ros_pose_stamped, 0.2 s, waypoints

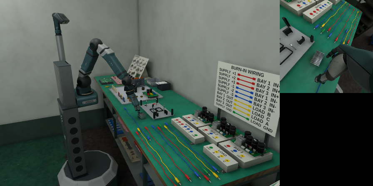R 351 -366 882, 29 38 -88, -11 -90 -43, 51, tips 15 1 125, 15 91 125, 6 43 74. Base. Camera -325 -1685 1527, 45 83 -33, 88 -48 -3
pose: {position: {x: 0.3515, y: -0.3659, z: 0.8817}, orientation: {x: -0.966, y: 0.086, z: -0.129, w: 0.209}}
gripper: {position: 0.0515}
thumb: {thumb_x: 0.0154, thumb_y: 0.0008, thumb_z: 0.1246}
index: {index_x: 0.0153, index_y: 0.0914, index_z: 0.1254}
middle: {middle_x: 0.0059, middle_y: 0.0432, middle_z: 0.0742}
base: {forward: 0.0000, left: 0.0000, turn_left: 0.000}

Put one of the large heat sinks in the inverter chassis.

pose: {position: {x: 0.3529, y: -0.3695, z: 0.8784}, orientation: {x: -0.971, y: 0.056, z: -0.196, w: 0.125}}
gripper: {position: 0.0415}
thumb: {thumb_x: 0.0154, thumb_y: 0.0058, thumb_z: 0.1245}
index: {index_x: 0.0154, index_y: 0.0874, index_z: 0.1254}
middle: {middle_x: 0.0059, middle_y: 0.0442, middle_z: 0.0742}
